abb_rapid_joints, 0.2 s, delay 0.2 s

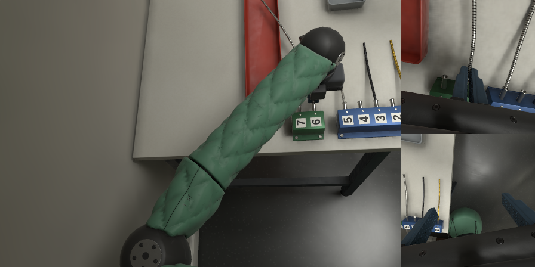R joints 107 43 -93 89 -78 98 -133, 851 -252 1079, 0 0 -100, 0 -100 0, 110. L joints 92 39 -95 102 90 -86 41, 786 127 859, 0 0 -100, -37 -93 0, 5. Torso joints 546. Camera 443 361 1672, 42 8 -91, -33 -92 -23
T_ROB_R: MoveAbsJ [106.6,43.1,-92.8,89.2,-78.4,98.3,-133.3], vmax, fine, tool0;
T_ROB_R: g_MoveTo 110.0;
T_ROB_L: MoveAbsJ [92.1,39.0,-94.9,101.8,90.5,-85.9,40.8], vmax, fine, tool0;
T_ROB_L: g_MoveTo 5.2;
Set_torso [545.7];

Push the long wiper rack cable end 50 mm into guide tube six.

T_ROB_L: MoveAbsJ [92.1,39.1,-94.8,102.1,90.5,-86.0,41.4], vmax, fine, tool0;
T_ROB_L: g_MoveTo 24.2;
